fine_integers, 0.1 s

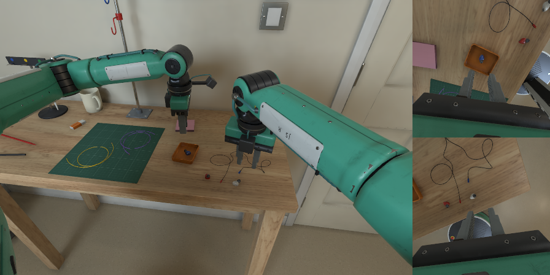R 613 68 124, 10 6 -99, 50 -87 0, 28. L 568 307 121, 1 0 -100, -61 -79 -1, 28. Camera 280 -197 513, 48 64 -60, 80 -60 0
61288,6799,12391,-29982,-8008,-1776,2804,56777,30675,12135,-29704,10149,-194,2778

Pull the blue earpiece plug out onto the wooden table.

61318,6815,12381,-29982,-8011,-1775,2804,56794,30617,12649,-29691,10152,-172,2778
